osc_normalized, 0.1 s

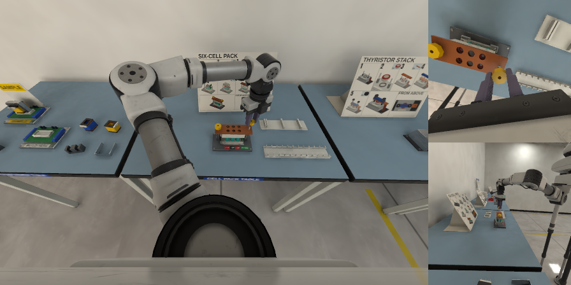R 690 -157 965, 0 0 -100, 49 -87 0, 27. Base. Head 0 53. Camera 244 0 1408, 60 0 -80, 0 -100 0

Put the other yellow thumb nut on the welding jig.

[-0.002, 0.001, -0.038, -0.006, 0.000, 0.000, 1.00, 0.000, 0.000, 0.000, 0.000, 0.000]
